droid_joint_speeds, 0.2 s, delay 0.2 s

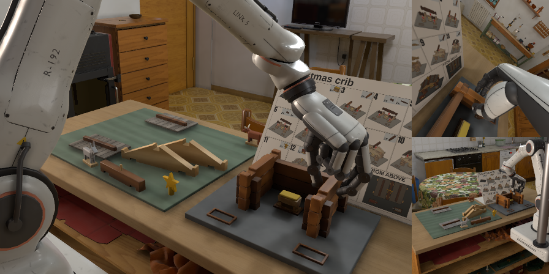R joints 10 21 102 -63 66 84, 608 -229 105, -1 -1 -100, 6 -100 1, 32, tips 21 40 177, 34 93 178, 9 93 178, -14 60 83, -32 59 74. Torso joints 474. Base. Camera -101 -455 502, 72 57 -39, 62 -78 1

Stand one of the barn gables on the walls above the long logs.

[0.00, -0.07, -0.04, 0.02, 0.09, -0.12, 0.76, 0.000, 0.000, 0.000, 0.000, 0.000, 0.000, 0.000, 0.000, 0.000, 0.000, 0.000, 0.014, 0.000, 0.001, 0.015, 0.000, 0.000, 0.000, 0.00]
